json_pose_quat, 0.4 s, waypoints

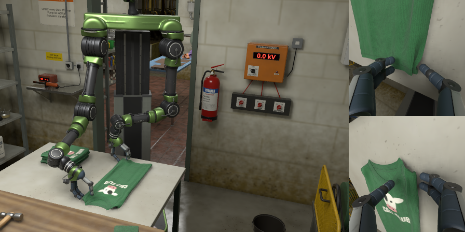R 576 -253 830, 19 39 -90, -40 -81 -44, 52, tips 0 -35 145, 12 35 147, -12 33 147. L 199 -69 832, 19 39 -90, -39 -81 -43, 52, tips 0 36 146, 12 -33 147, -12 -33 147. Base. Camera 2044 -65 1768, -93 15 -33, 15 99 4
{"right": {"position": [0.576, -0.253, 0.830], "rotation": [0.217, -0.950, 0.220, -0.052], "gripper": 0.052, "thumb": [0.000, -0.035, 0.145], "index": [0.012, 0.035, 0.147], "middle": [-0.012, 0.033, 0.147]}, "left": {"position": [0.199, -0.069, 0.832], "rotation": [0.216, -0.950, 0.219, -0.050], "gripper": 0.052, "thumb": [0.000, 0.036, 0.146], "index": [0.012, -0.033, 0.147], "middle": [-0.012, -0.033, 0.147]}, "base": [0.000, 0.000, 0.000]}

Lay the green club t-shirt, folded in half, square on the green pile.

{"right": {"position": [0.576, -0.255, 0.842], "rotation": [0.198, -0.954, 0.221, -0.047], "gripper": 0.051, "index": [0.012, 0.033, 0.147], "middle": [-0.012, 0.034, 0.146]}, "left": {"position": [0.198, -0.071, 0.843], "rotation": [0.199, -0.954, 0.220, -0.046], "gripper": 0.054, "thumb": [0.000, 0.036, 0.145], "middle": [-0.012, -0.034, 0.146]}, "base": [0.000, 0.000, -0.001]}
